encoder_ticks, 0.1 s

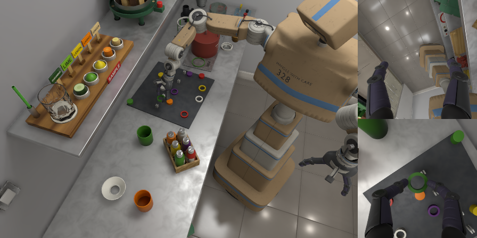R joints 83 75 -105 85 -50 -10 -154, 408 -573 111, 32 -11 -94, -30 -96 1, 39, tips 0 -27 145, 0 28 146. L joints 139 8 -146 62 -80 63 -146, 454 279 443, 0 0 -100, 0 -100 0, 126, tips 0 75 146, 0 -74 147. Torso joints 603. Base. Camera 1007 155 1260, -40 -39 -83, -69 73 -1
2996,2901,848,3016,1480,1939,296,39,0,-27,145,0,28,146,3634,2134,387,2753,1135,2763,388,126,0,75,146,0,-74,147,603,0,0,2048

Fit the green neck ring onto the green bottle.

3017,2853,868,3043,1442,1930,302,24,0,-3,136,0,-8,131,3635,2134,388,2753,1135,2763,388,126,0,75,146,0,-74,147,603,0,0,2048
